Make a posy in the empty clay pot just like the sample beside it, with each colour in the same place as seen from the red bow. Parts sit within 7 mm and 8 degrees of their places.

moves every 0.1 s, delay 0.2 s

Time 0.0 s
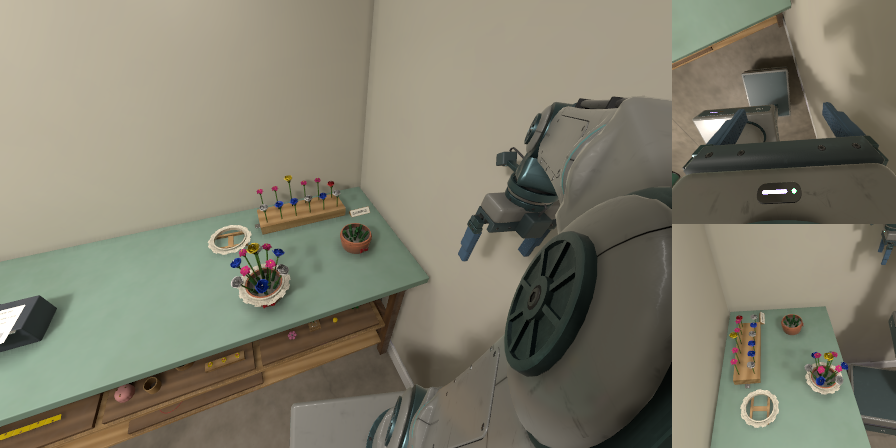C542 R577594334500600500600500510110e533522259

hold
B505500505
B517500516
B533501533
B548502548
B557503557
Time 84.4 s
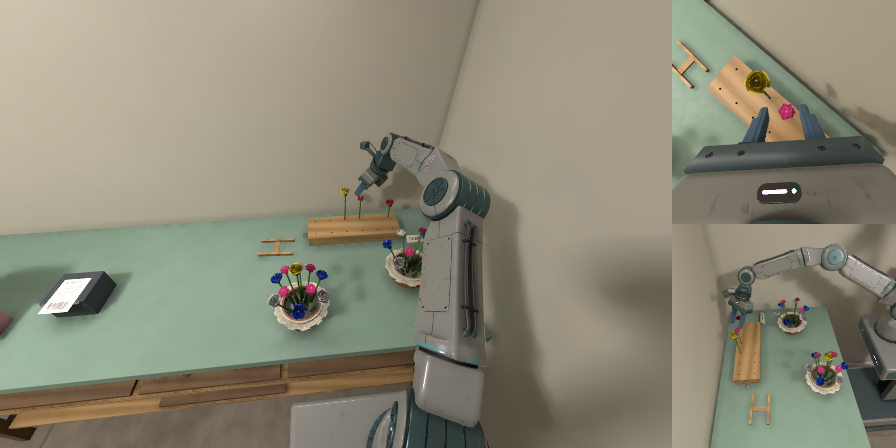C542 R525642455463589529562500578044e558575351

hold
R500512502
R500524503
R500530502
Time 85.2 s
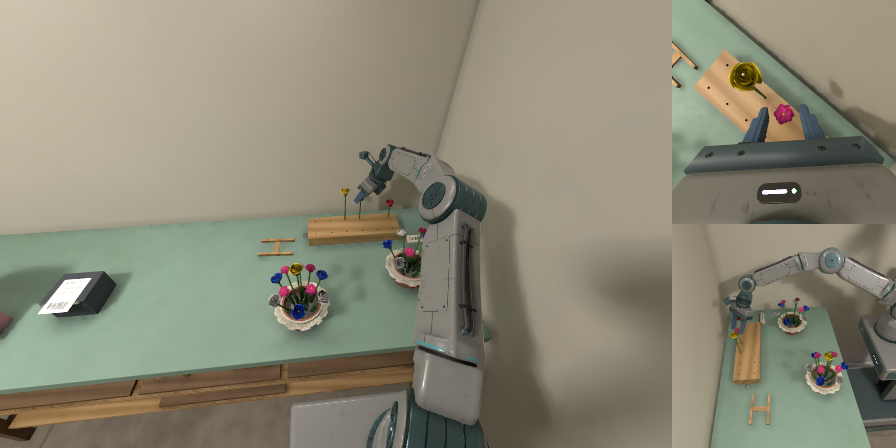C542 R525652455464588530563500578044e559579353

R500500500500501500480
hold
hold
R500499500
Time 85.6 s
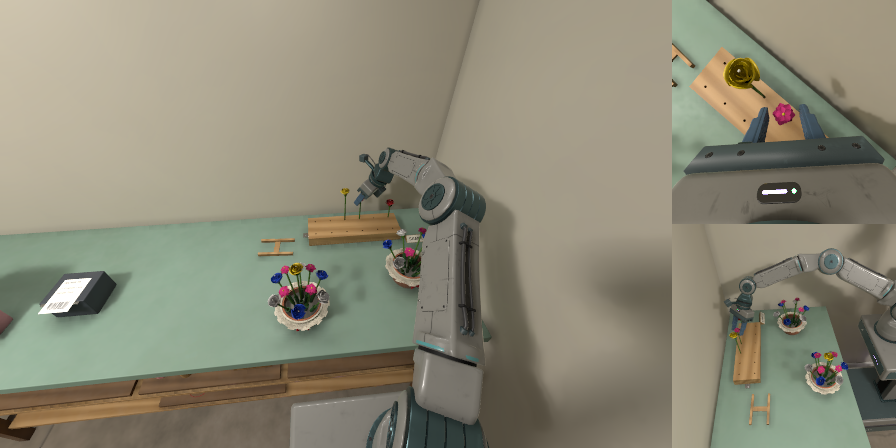C542 R525654455464588530563500578039e559579353

hold
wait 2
R500482500500499500494
R501464497
R504452488499498499500
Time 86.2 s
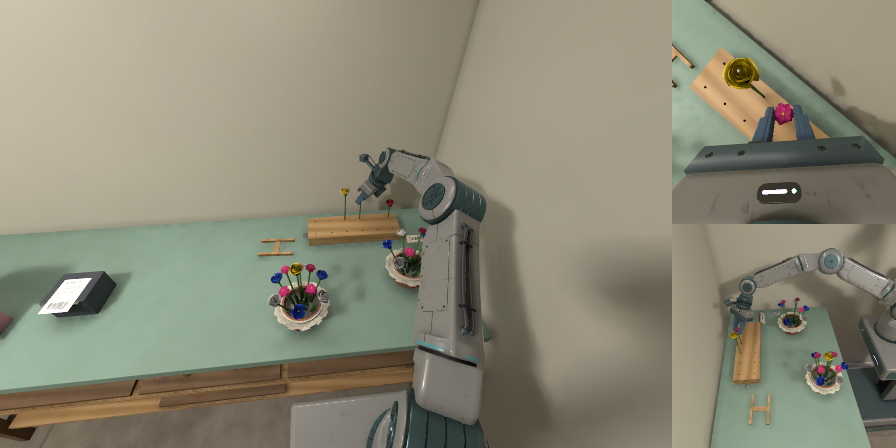C542 R525653455464588530563500577026e559579353

R509454476498497498500
R514458465497496497500e514462473
R518462458497495496500
R519465455496494495500
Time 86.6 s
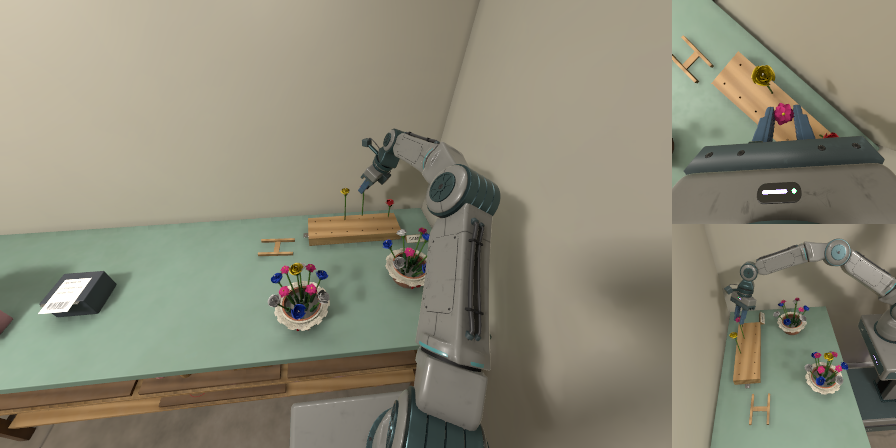C542 R528636449465589528561500579026e559570348

R518466455496494495500
R518466455496494496500
R519467455496494496500
R520475452496493495500
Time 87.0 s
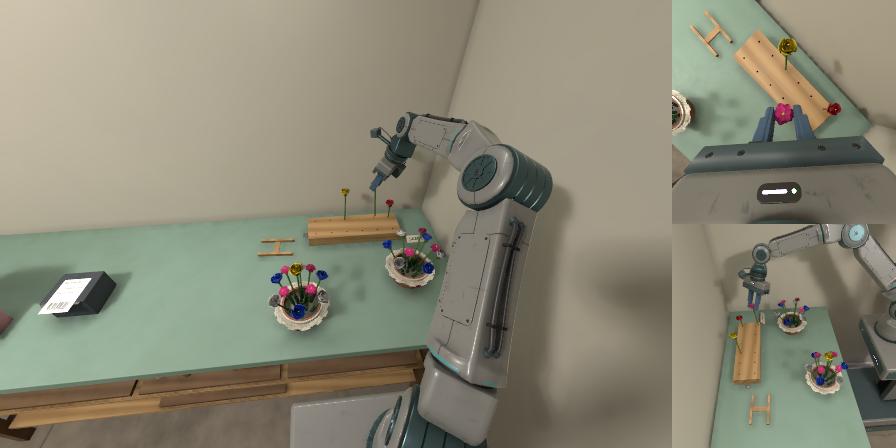C542 R535621432469592521555499584026e565554334

R520486450496493495500
R520505450495493495500
R520522454495494495500
R517539463496495496500
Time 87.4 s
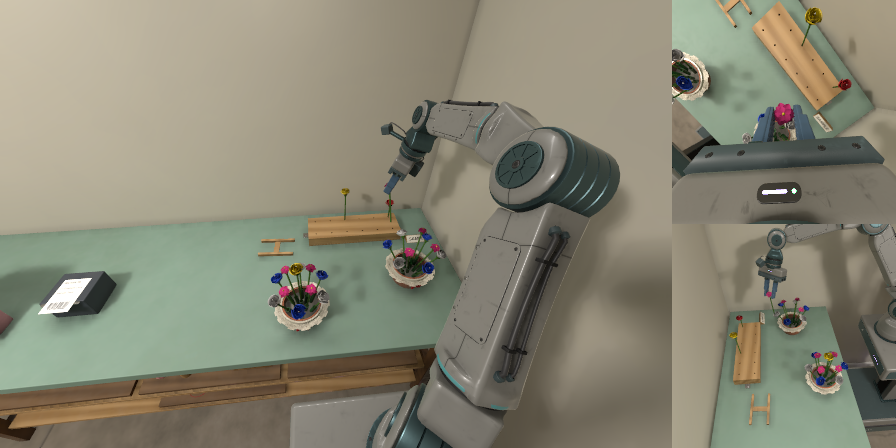C542 R543612413473595515547500588026e566542319

R513546472498496497500
R508544483
R504536492499499499500
R501521497
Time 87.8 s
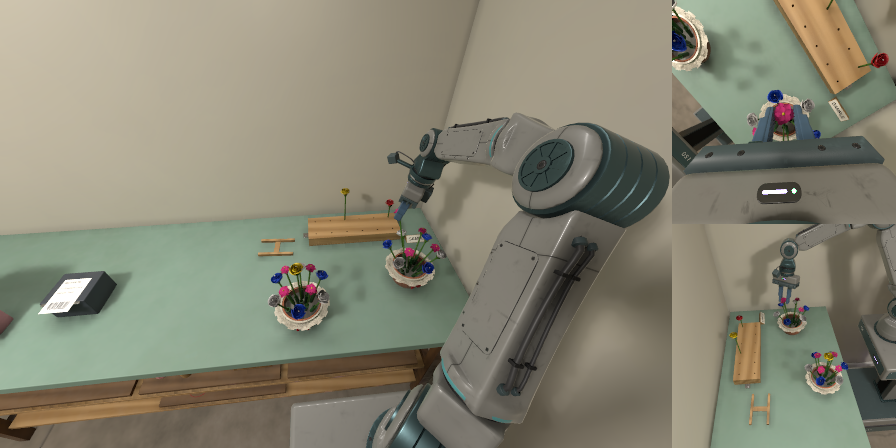C542 R549628399477597509541501591026e568538312

R500508499
hold
hold
hold
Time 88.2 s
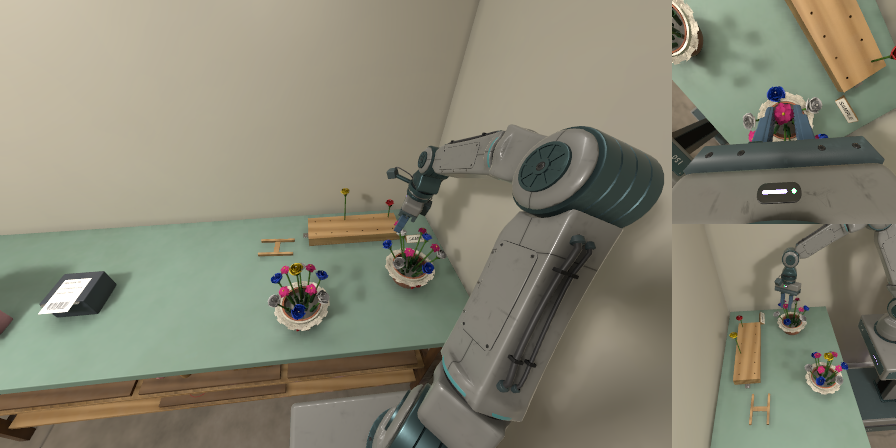C542 R550635398477597508541502591026e569539313

R502506499501500499500
R503512497
R504517497501499499500
R505519497
R505520498
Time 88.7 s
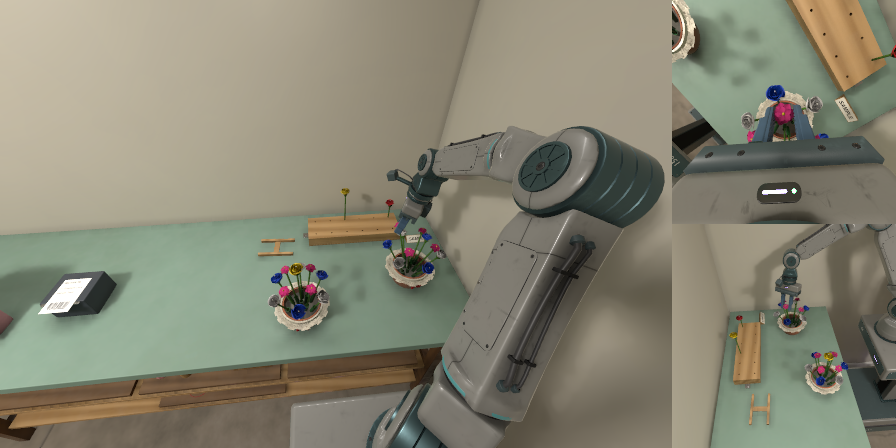C542 R550637397478597509541501591026e569539313

R504518498
R502511499
hold
hold
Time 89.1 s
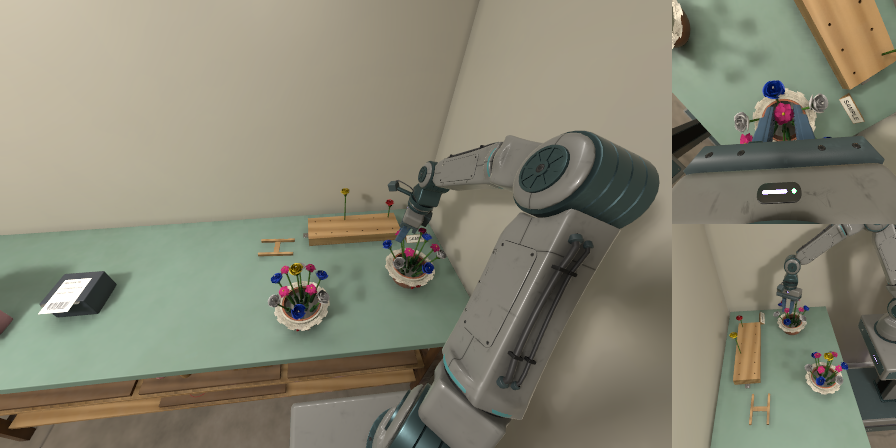C542 R552645396478597509540500592026e571542315

hold
R501502500500500500518
hold
hold
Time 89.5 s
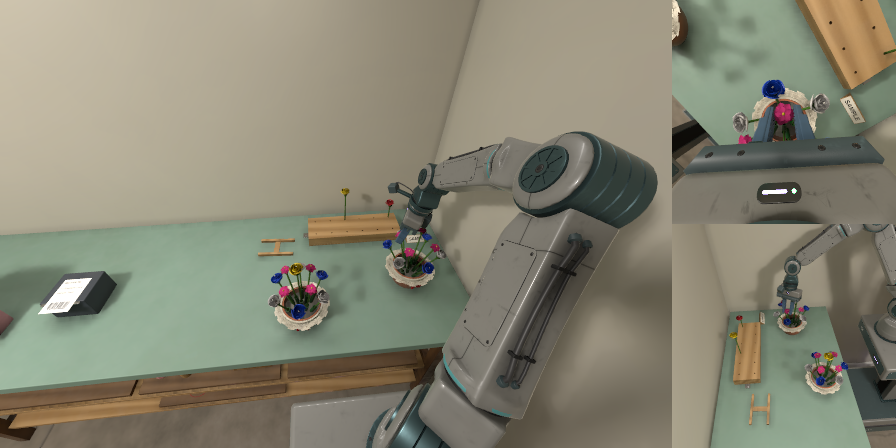C542 R552645396478597509540500592028e572542315

hold
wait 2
R499484501500501500500e499496494
R496471505500503500500
R486471518501508501500
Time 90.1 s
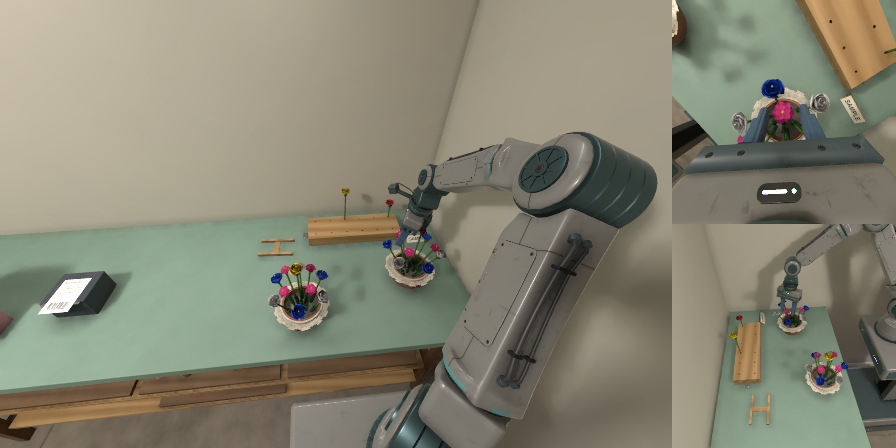C542 R552646396478597509540500592044e572542315

R475483533502513502503
R468492543502516502500
R468494545502517502500
R468494545502517502500
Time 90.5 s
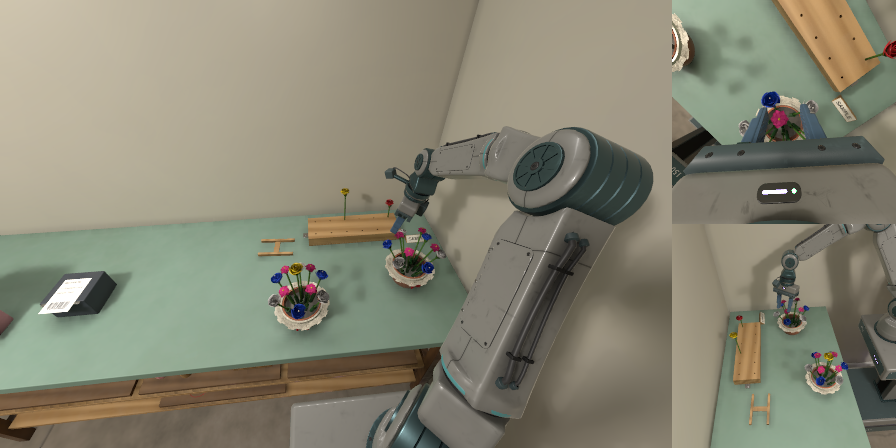C542 R547636403478597513549500587047e568541316

R468495546502518502500
R467495545502518502500
R467495544503518502503
R468494545503518501500
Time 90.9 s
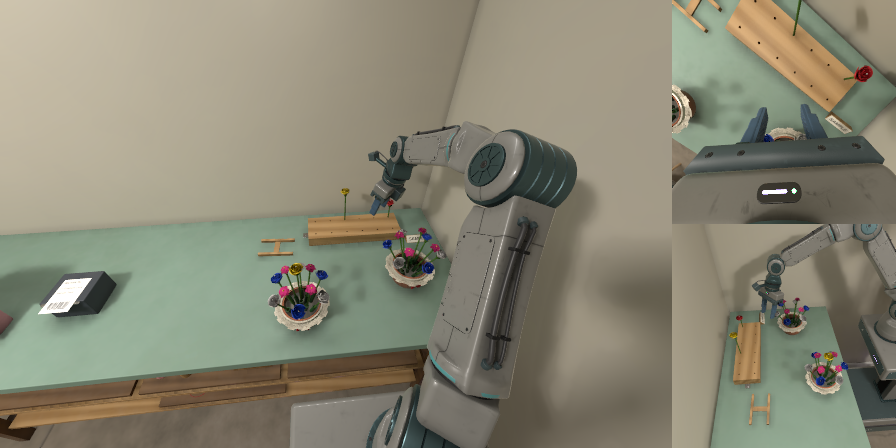C542 R534634421480596519568500573047e560546328

R469494545503518501500
R468495545502518502500
R470496542503517502500
R477501533502513501500
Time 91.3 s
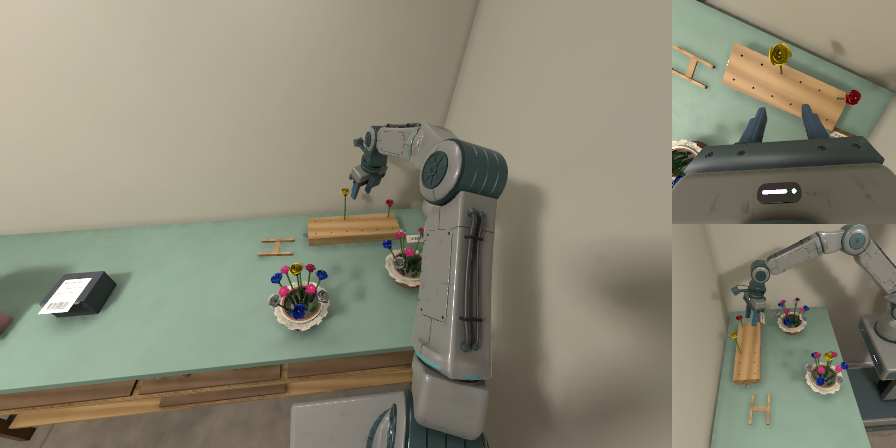C542 R521632439484595527584499554050e548554339

R485506522502509501500
R494506511
hold
R500499501
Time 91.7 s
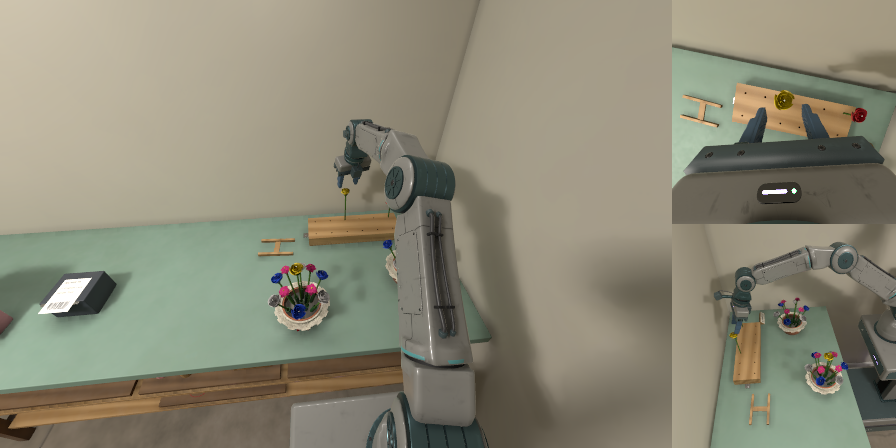C542 R512633452488594531593500537050e538565348

hold
hold
R500513500
R500524501
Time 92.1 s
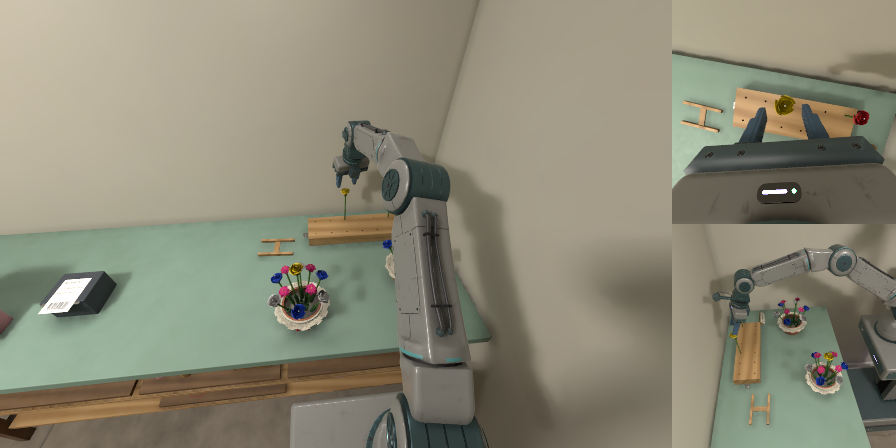C542 R511633453488594532593500536050e537566349

R500531502
R500525501
R500515500
R500505500
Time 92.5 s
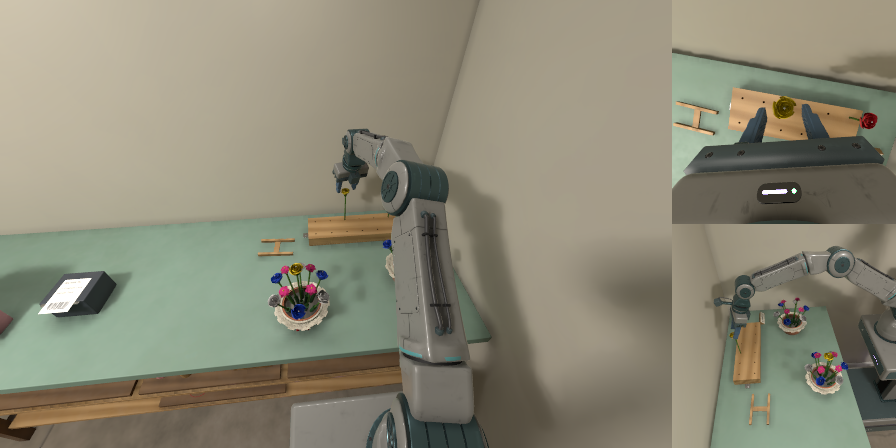C542 R511641454488594532593500536050e537568350

hold
R500500499500500500483
hold
hold
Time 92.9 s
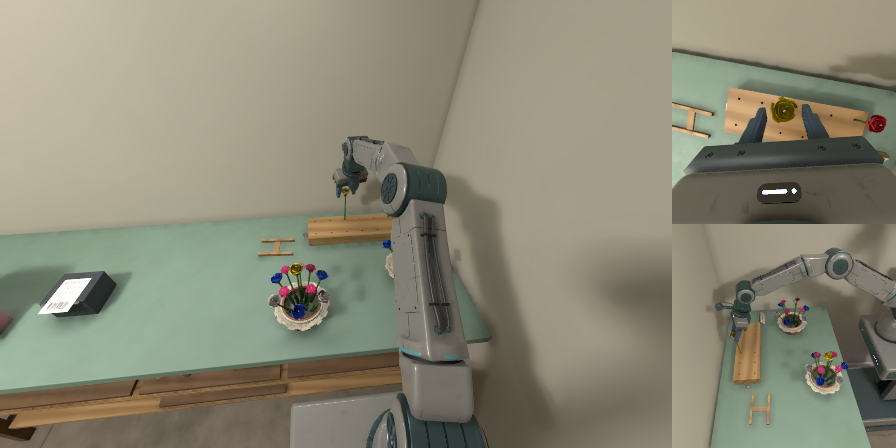C542 R511645454488594532593500536050e537569351

hold
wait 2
R500481500500500500494
R500462499
R503447495
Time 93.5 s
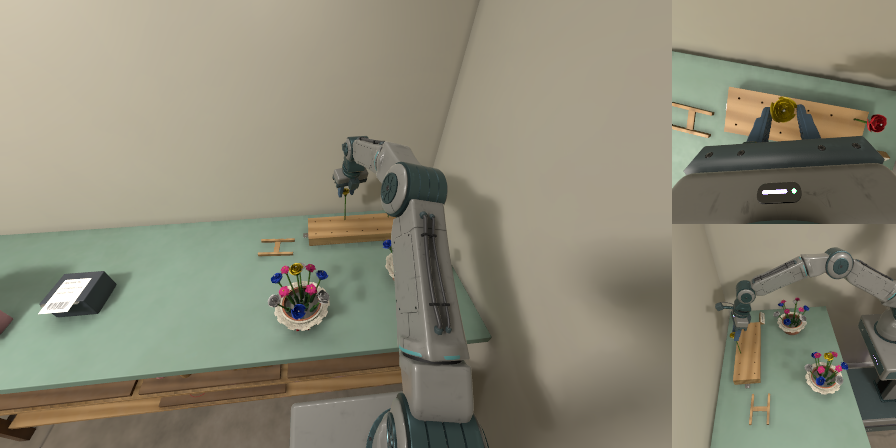C542 R511645454488594532593500536036e537569351

R508447489
R517451480
R523456471
R528463464e521462465
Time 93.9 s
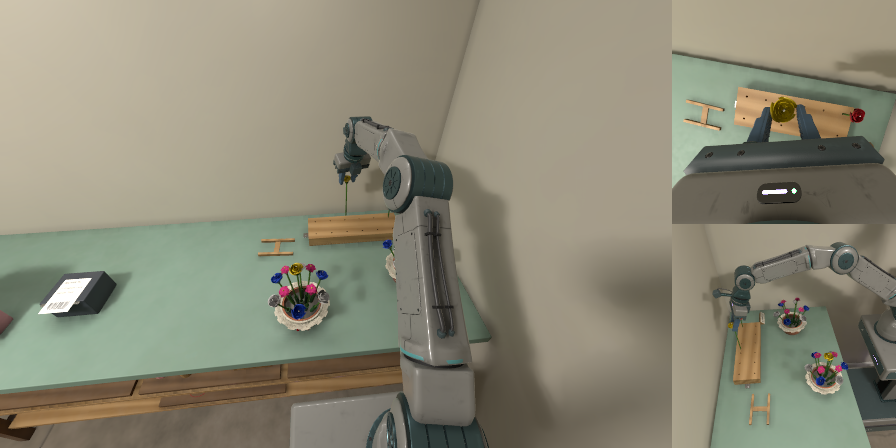C542 R512627452488594532593500536035e538563347

R530466462e521464463
R532469461
R531468461
R531469461
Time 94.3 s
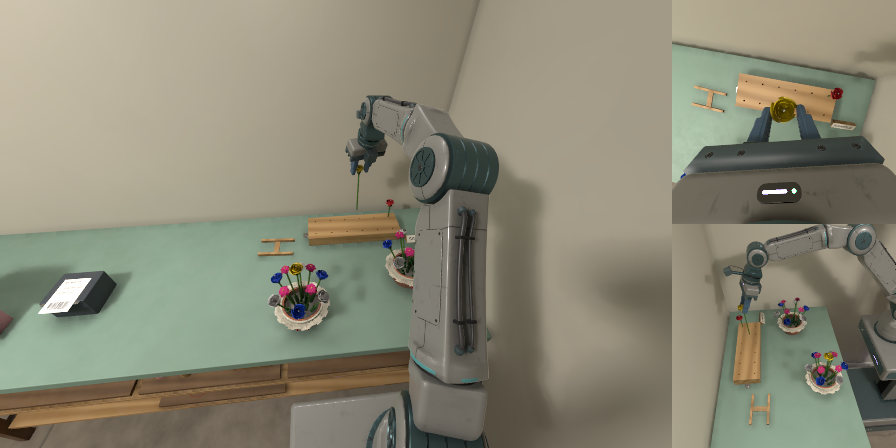C542 R523611439488594533593500536035e545547333

R531469461
R532471460499500499500
R533473460
R534483458
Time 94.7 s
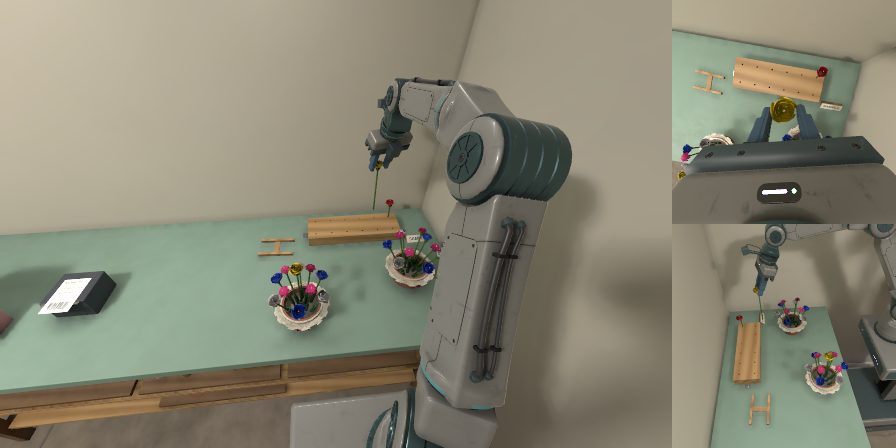C542 R535599424487594533593500536035e550536316

R536494457
R535509457
R533521460
R528534466
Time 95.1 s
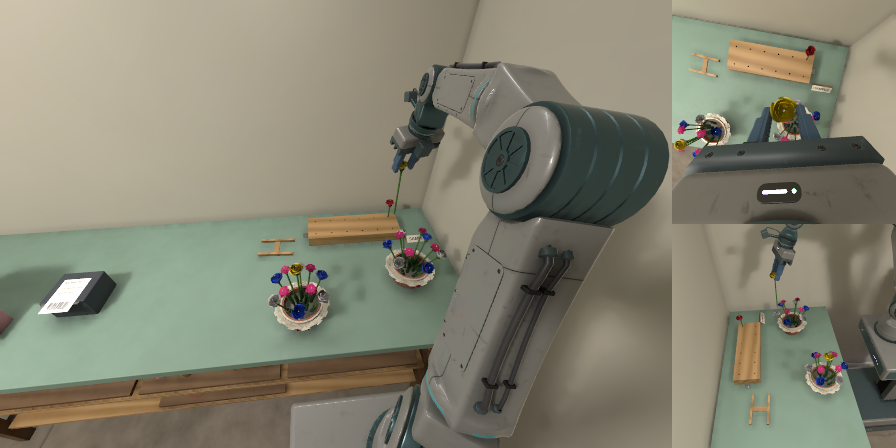C542 R549591407488594533593499536035e550528300

R524543473
R515552483
R508555491
R503550497
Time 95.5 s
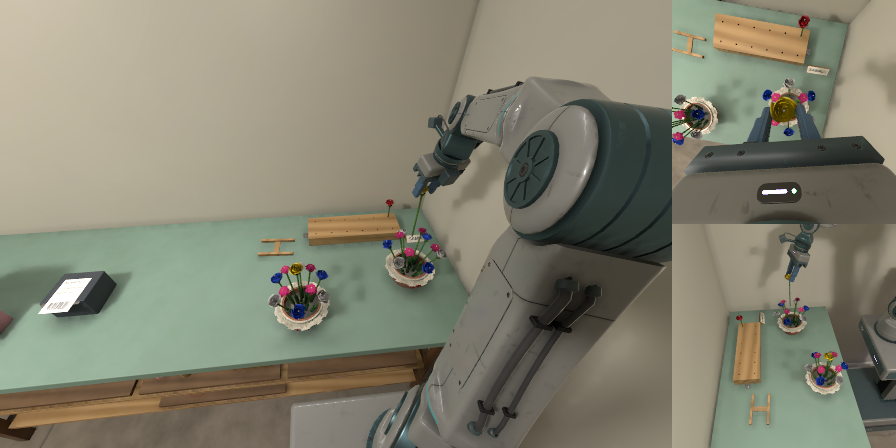C542 R561603393488594532593500536035e549525290

R501539499
R500522500
hold
hold
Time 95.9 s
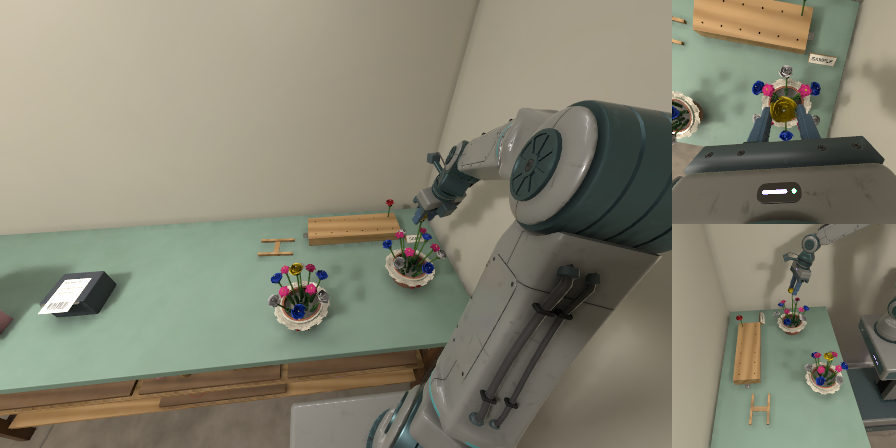C542 R563623390488594532593500536035e553527294

hold
hold
R500506501500500501500
R501512502501500502500
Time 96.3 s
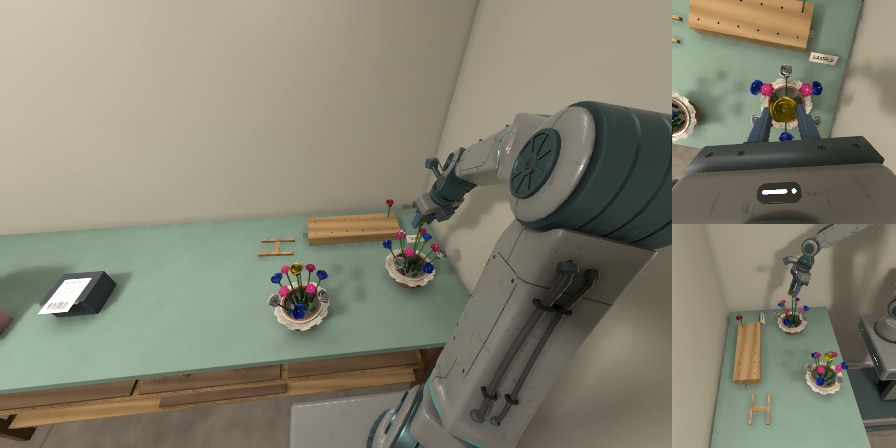C542 R563625390488594532593500536035e553527295

R501517502
R501518501
R499519500
R499518500
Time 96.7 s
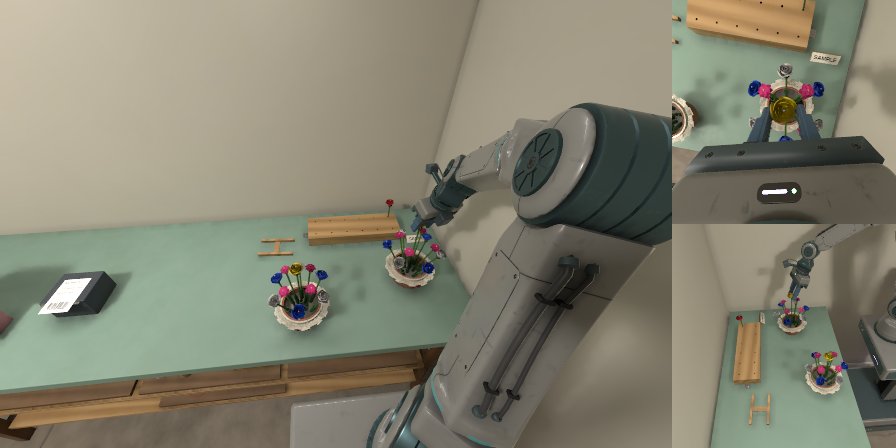C542 R563629391487593533593501536035e555528297

R500512500
hold
hold
R500502500499500500517
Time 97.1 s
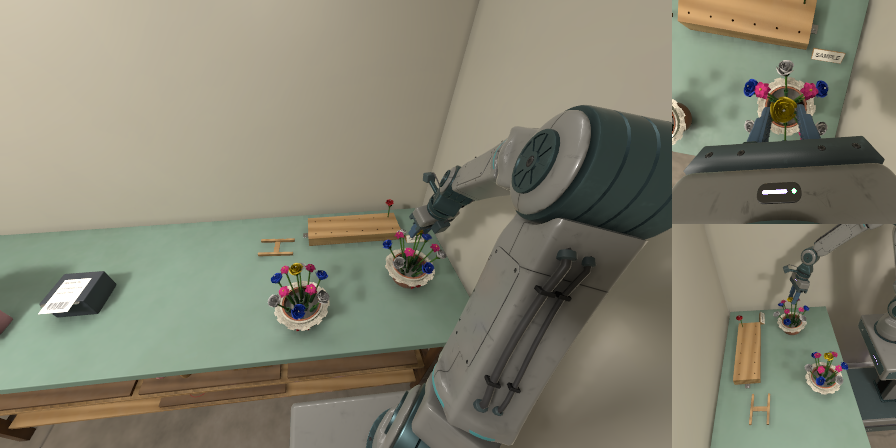C542 R563635391487593533593500536035e557529300

hold
hold
R500499500
hold
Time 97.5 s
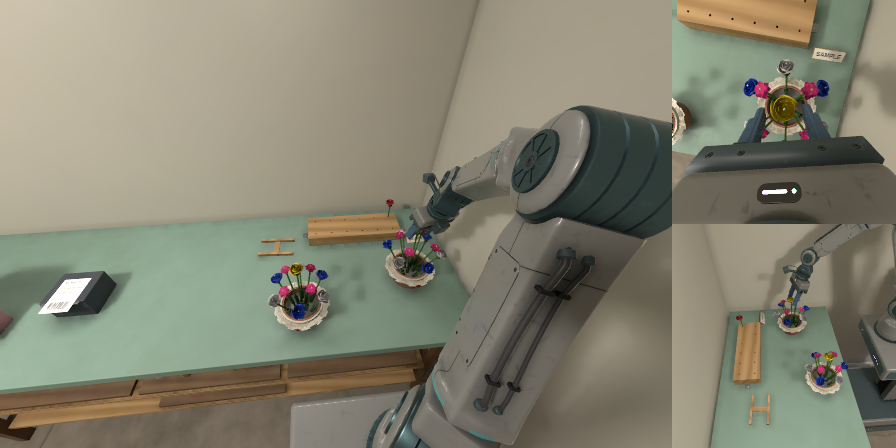C542 R563636391487594533593501536052e557530300

hold
hold
R500481499
R499464494
R495457478
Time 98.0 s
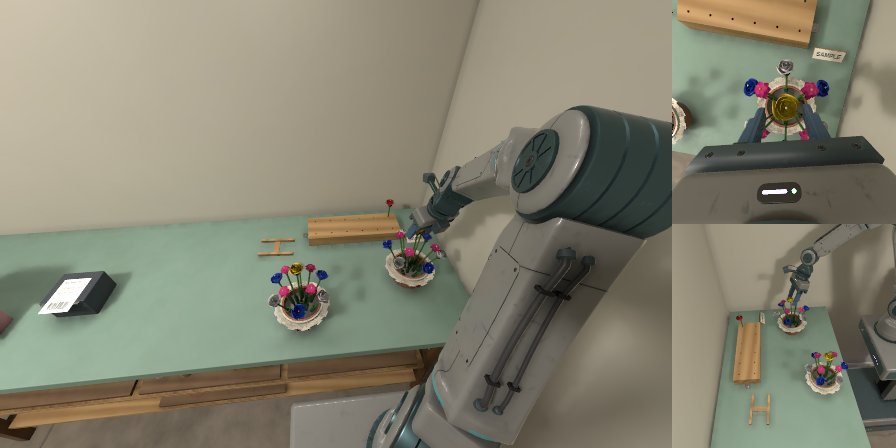C542 R563635391487594533593501536052e557529300

R491466463
R490476459
R492483465
R495492479
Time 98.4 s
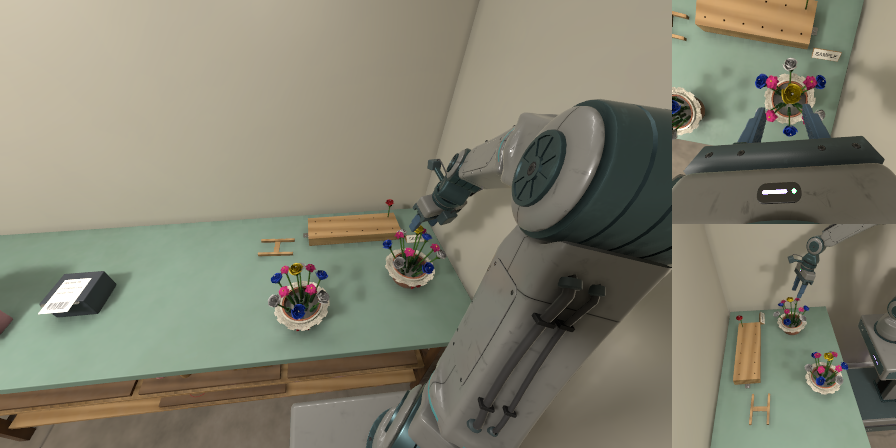C542 R561621383487594533593501536052e549525288

hold
R500500499
hold
hold
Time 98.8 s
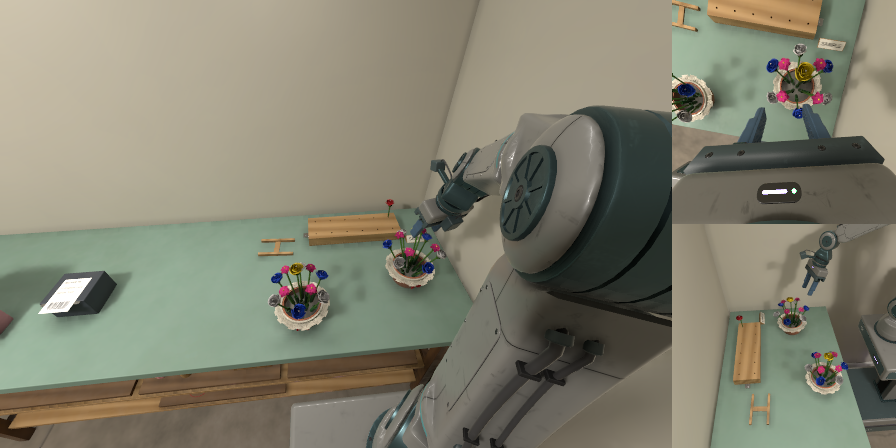C542 R559616374487593533593501536052e542522279

hold
hold
hold
hold
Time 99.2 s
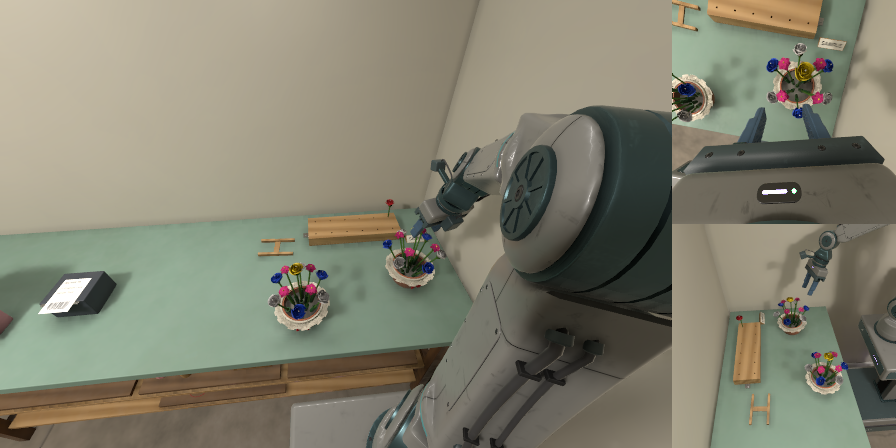C542 R559616374487594533593501536052e542522279

hold
hold
hold
hold
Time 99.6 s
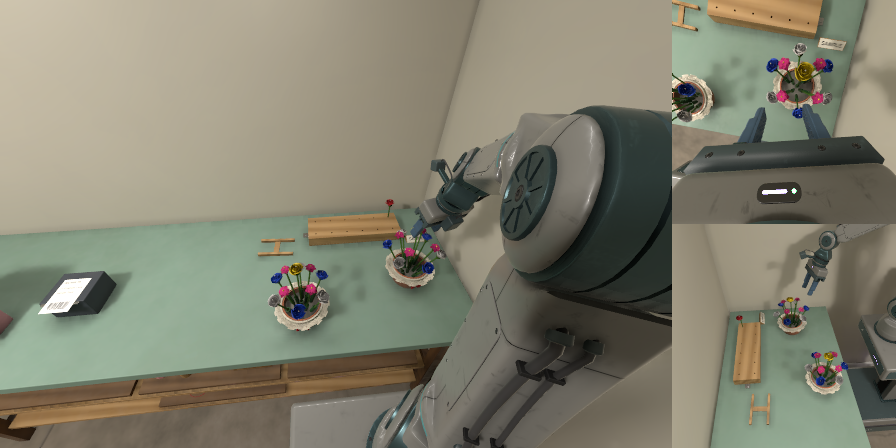C542 R559616374487594533593501536052e542522279

hold
hold
hold
hold
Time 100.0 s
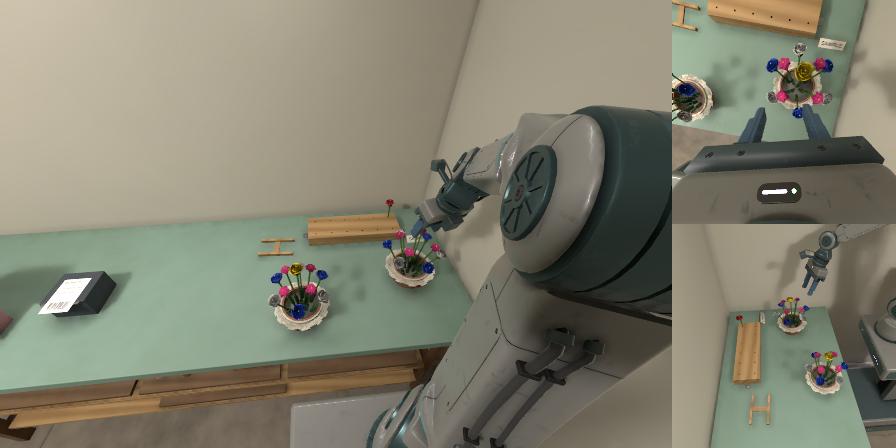C542 R559616374487594533593501536052e542522279

done
